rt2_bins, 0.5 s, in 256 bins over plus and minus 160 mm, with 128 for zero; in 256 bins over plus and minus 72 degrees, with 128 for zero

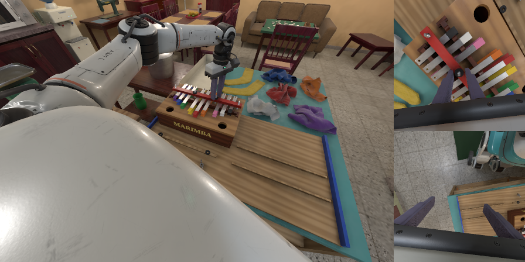R 304 -318 496, 0 0 -100, 0 100 0, 128. L 605 349 171, 0 0 -100, -98 19 0, 31. Base. Head 42 52. Camera 126 51 582, 46 41 -78, 67 -74 0

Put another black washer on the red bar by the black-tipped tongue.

0 128 128 128 128 128 128 0 78 92 152 128 128 101 180 128 128 128 128 128
